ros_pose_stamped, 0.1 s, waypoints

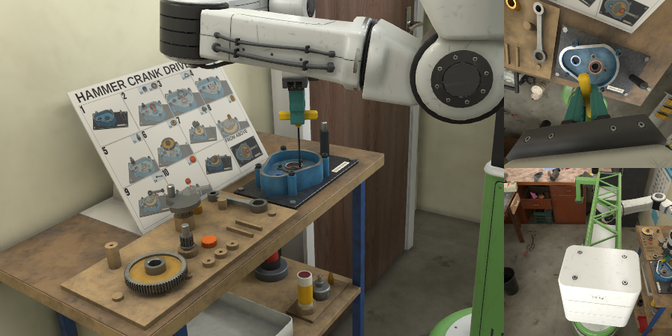R 121 -431 1018, 0 0 -100, -82 -57 0, 15. Base. Camera 983 283 1376, -65 -65 -38, -68 73 -7
pose: {position: {x: 0.1214, y: -0.4315, z: 1.0183}, orientation: {x: 0.887, y: -0.463, z: 0.001, w: 0.002}}
gripper: {position: 0.0147}
base: {forward: 0.0000, left: 0.0000, turn_left: 0.000}

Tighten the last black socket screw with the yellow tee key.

pose: {position: {x: 0.1207, y: -0.4311, z: 1.0192}, orientation: {x: 0.971, y: -0.239, z: 0.002, w: 0.002}}
gripper: {position: 0.0000}
